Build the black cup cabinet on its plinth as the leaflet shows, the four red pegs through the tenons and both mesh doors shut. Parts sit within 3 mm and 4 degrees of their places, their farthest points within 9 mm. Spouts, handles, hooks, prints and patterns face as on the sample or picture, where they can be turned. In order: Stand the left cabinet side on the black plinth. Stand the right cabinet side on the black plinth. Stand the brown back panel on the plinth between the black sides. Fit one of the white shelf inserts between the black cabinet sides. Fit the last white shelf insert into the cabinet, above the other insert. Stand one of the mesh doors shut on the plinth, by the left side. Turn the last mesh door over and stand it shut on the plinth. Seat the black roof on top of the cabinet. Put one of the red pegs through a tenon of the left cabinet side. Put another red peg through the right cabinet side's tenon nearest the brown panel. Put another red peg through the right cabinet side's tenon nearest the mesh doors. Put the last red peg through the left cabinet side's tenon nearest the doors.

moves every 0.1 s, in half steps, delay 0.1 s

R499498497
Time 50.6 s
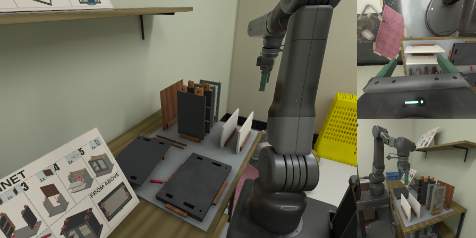C528 R594580471500600500454500411110e573493385

B498497500
B494488498
B489476496
B483465495
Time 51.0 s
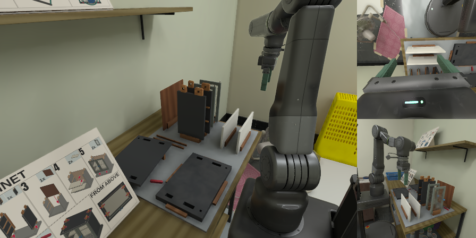C528 R598580474500600500453500412110e578493389

B478456494
B475450493
R502500501 B474446492
B473445492
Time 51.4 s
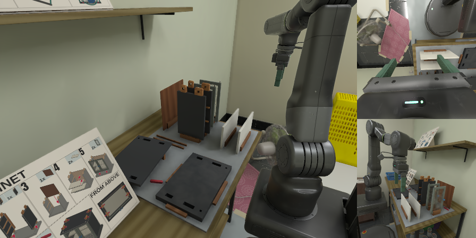C528 R621580488500600500451500413110e599493403

B474447493
B476451493
B479457494
B483465495
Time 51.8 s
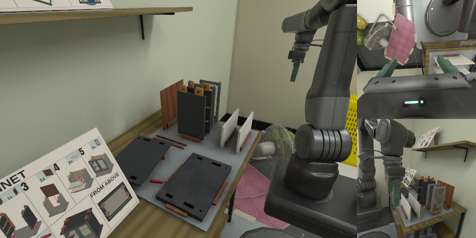C528 R642580501500600500450500414110e615493414

B488476497
B494487498
hold
hold
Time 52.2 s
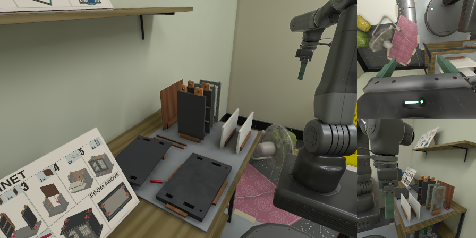C528 R651580506500600500449500414110e626493421

hold
hold
hold
hold
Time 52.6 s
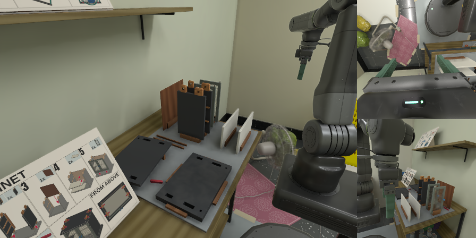C528 R651580506500600500449500414110e626493422

hold
R475498493500500500460
R447496486500500500460
R422492479500500500460
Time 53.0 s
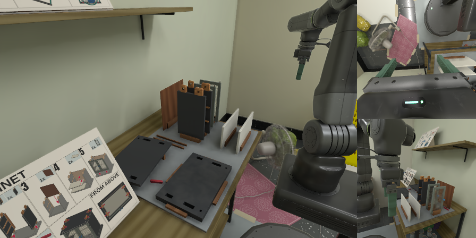C528 R645580505500600500449500414110e625492419

R407492477
R399492475
R397492474
R397492474
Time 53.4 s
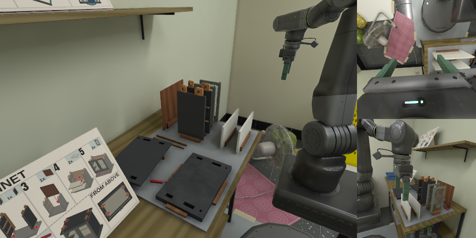C528 R624578500500600500449500414094e621491412

R397492474499500502460
R397492474499500502463
R397492474
R397492474
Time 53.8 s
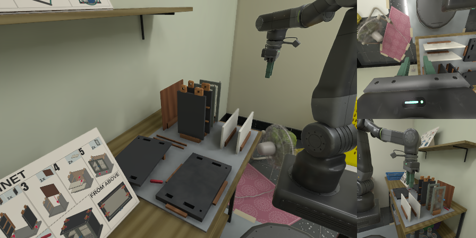C528 R601576495500600500449500414035e619491408

R397492474
R397492474
R398492477
R398492477
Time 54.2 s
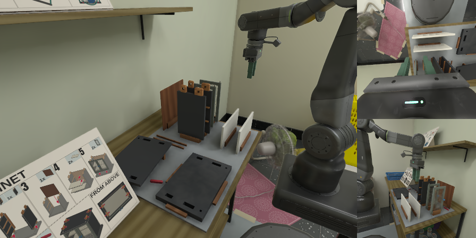C528 R578575489500600500449500414035e616491409

R397492474
R397492474
R399494475
R399494475
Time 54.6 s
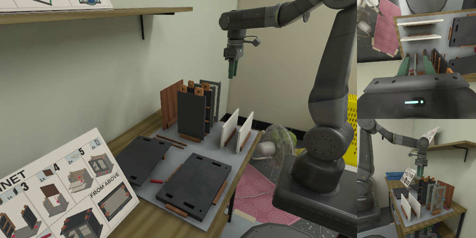C528 R556573484500600500449500414035e608492412

R399492475
R399492475500500500500
R399496475
R400500473
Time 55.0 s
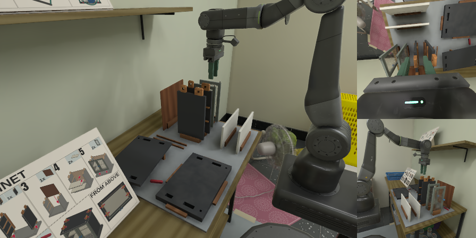C528 R533572479501600500449500414035e597495415

R408506475
R431518481
R457526489
R481518493
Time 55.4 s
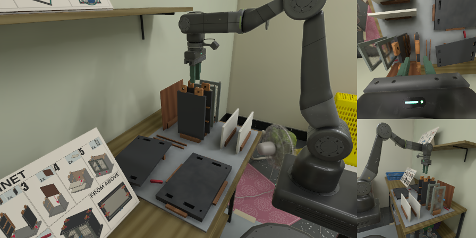C528 R517576475501600500449500414035e587498417

R496504498
hold
hold
hold
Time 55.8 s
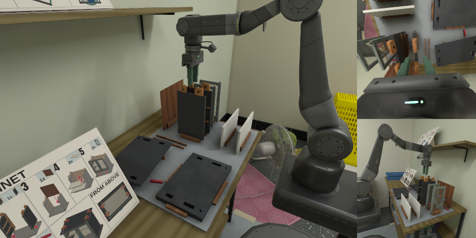C528 R516576475500600500449500414035e586499418

hold
R503498497
hold
hold
R503498499
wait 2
R503516499502502501500
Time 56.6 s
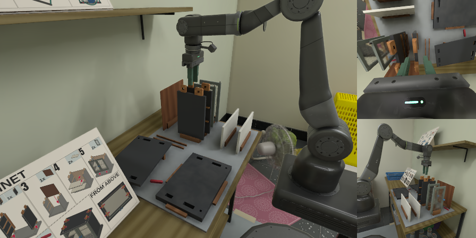C528 R516576474500600500449500414035e586499417

R504534502
R504550502
R502560501
R502564501
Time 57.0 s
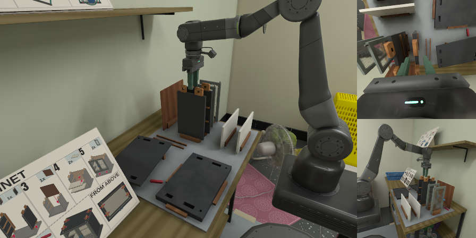C528 R516583475500600500448500415035e585499418

R503562499
R503552499
R501538498
R503520499
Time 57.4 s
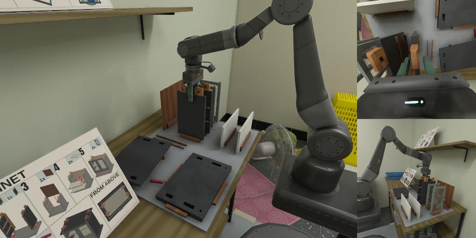C528 R516598475500600500448500415035e581502421

hold
hold
R501498498500500500464
R501498498
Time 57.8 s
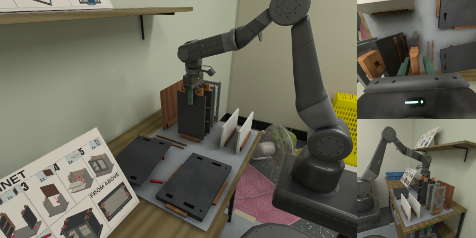C528 R516600475500600500448500415035e581502421

hold
hold
hold
hold
hold
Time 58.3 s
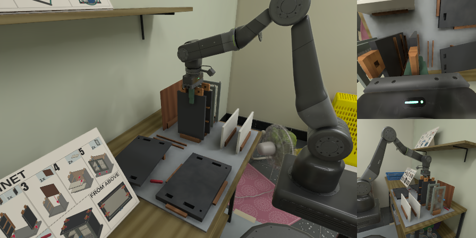C528 R516600475500600500448500415011e581502421

hold
R500476500
R500454500
R501436498499500502500
R501432494
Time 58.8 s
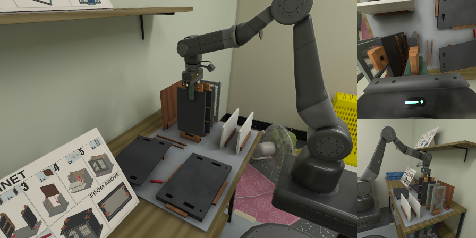C528 R516591475500600500448500415011e583500420

R496444465
R491464430
R488478406
R487490399
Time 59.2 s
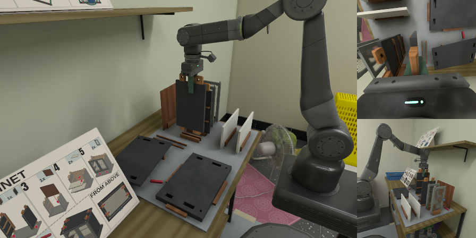C528 R514583462500600500448500415011e588497412

R487496399500500500500
R487498399
R488500397
R487498399
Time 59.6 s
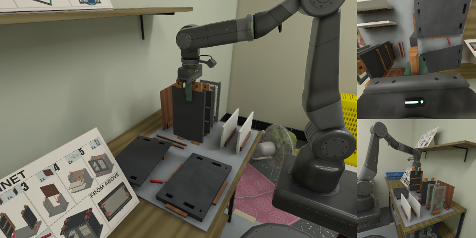C528 R511583439500600500448500415011e592495404

R489498400
R489498400
R487500399
R487500399
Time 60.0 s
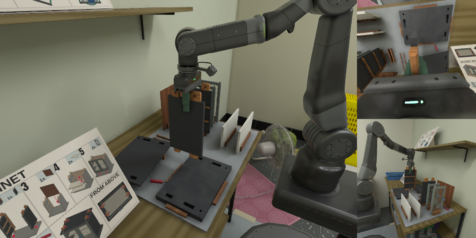C528 R508583417500600500448500415011e593494398

R487500399
R487498399
R487500399
R488502402
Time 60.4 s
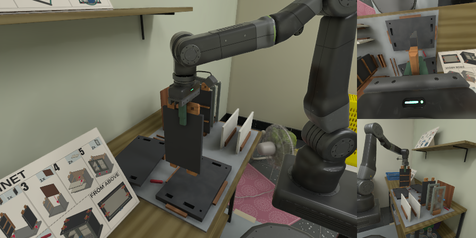C528 R505584397500600500448500415011e593495393

R489508405
R490516412
R493528439
R497536472
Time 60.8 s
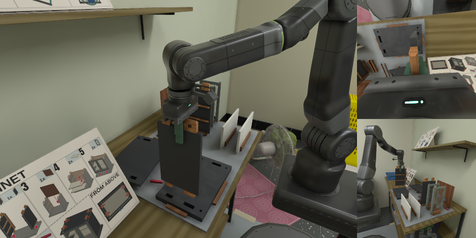C528 R502587376500600500448500415011e589496387

R503522495
R504504502
hold
hold
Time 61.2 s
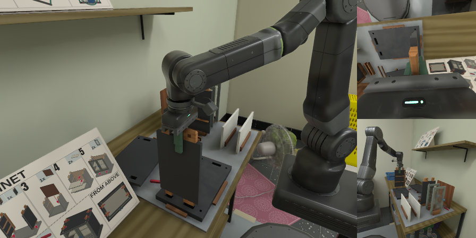C528 R502592374500600500448500415011e587497385

hold
hold
R501496503
hold
R503498503
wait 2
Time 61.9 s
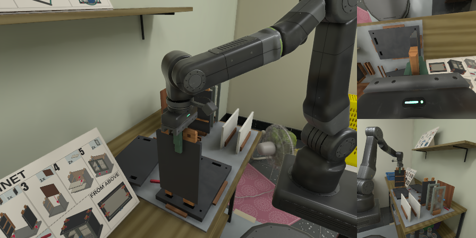C528 R502592375500600500448500415011e587497385

hold
R502508501
R499520502
R499526502
R502524501
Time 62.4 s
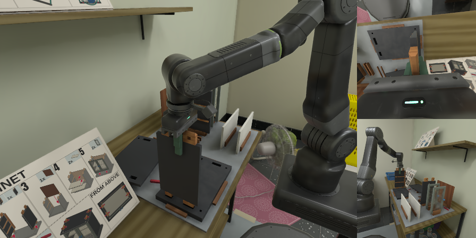C528 R501595375500600500448500415011e585498385

R504524500
R504528500
R503522499
R502514501
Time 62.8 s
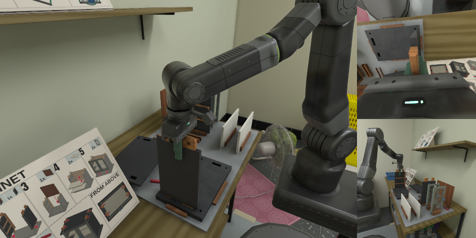C528 R501599375500600500448500415011e584498384

hold
hold
R502504501
R502500501500500500514
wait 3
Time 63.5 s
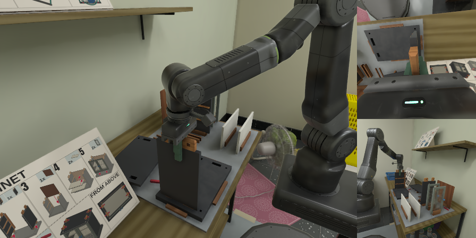C528 R501599375500600500448500415014e584499384

hold
hold
R502492501
R502462501
R502430501
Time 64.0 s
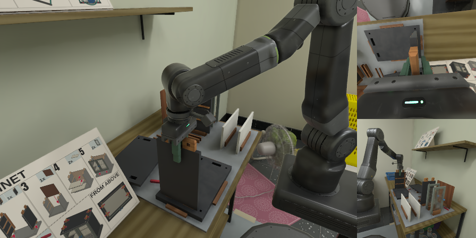C528 R501599375500600500448500415025e584498384

R504410502
R505406509500500500510
R510424540
R518448575
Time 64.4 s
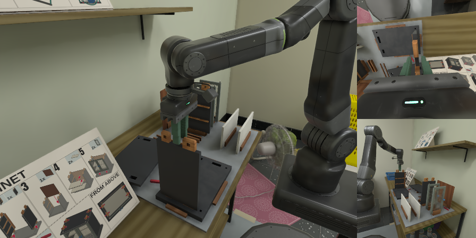C528 R501581375500600500448500415025e590496386

R522470596
R522486600
R521494602
R523494603
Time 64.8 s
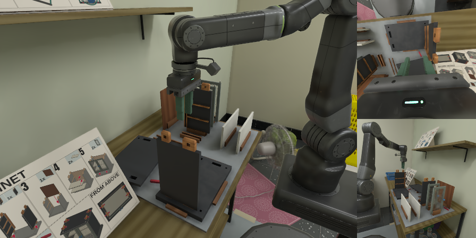C528 R506573397500600500448500415035e597493394

R524494601
R522496600
R521496602
R523496603
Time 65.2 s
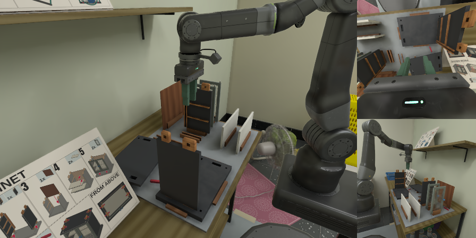C528 R511572420500600500448499415035e598493399

R522496600
R522496600
R522498600
R522498600
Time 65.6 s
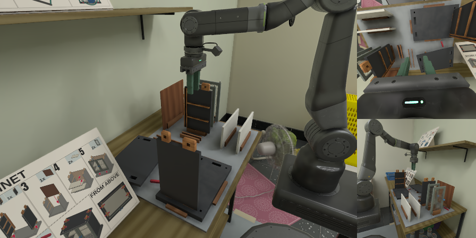C528 R515571443500600500448499415035e597494405

R524496601
R524496601
R522498600
R522498600
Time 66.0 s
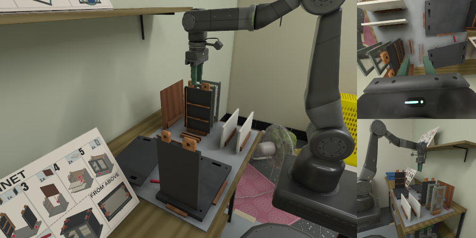C528 R520571465500600500448499415035e593496413

R523502599
R522508592
R517520567
R509526542
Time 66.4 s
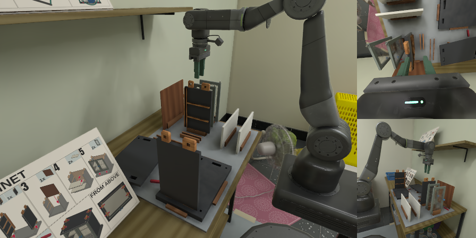C528 R524573487500600500448500415035e588499422

R505518518
hold
hold
hold
